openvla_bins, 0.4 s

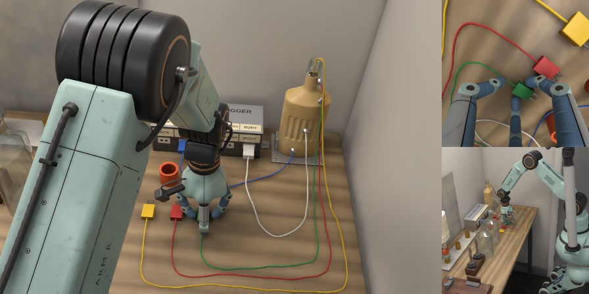R -35 148 922, -3 77 64, -3 -64 77, 40, tips 0 -28 147, 24 14 147, -24 14 146. Base. Camera 776, 3 -71 -71

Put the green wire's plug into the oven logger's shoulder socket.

128 130 129 137 127 129 47 128 131 128 125 126 128 131 127 127 128 128 128
